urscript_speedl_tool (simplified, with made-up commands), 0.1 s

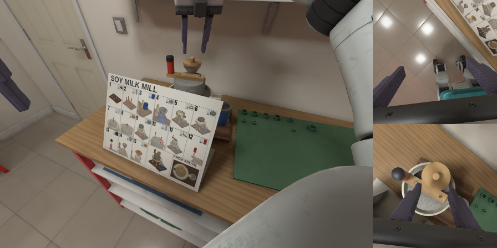R 27 163 568, -4 95 32, 99 0 11, 56. L -300 120 143, 0 100 0, 87 0 50, 128. Base. Head -30 43. Camera 492, 0 68 73, 100 0 0

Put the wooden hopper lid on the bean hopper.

right: speedl(in_tool([-0.197, -0.008, -0.142, -0.02, -0.18, -0.01]), a=5)
right: rq_move(136)
left: speedl(in_tool([0.000, 0.000, 0.000, 0.00, 0.00, 0.00]), a=5)
left: rq_move(0)
set_base([0.000, 0.000, 0.00])
set_head([0.00, 0.00])
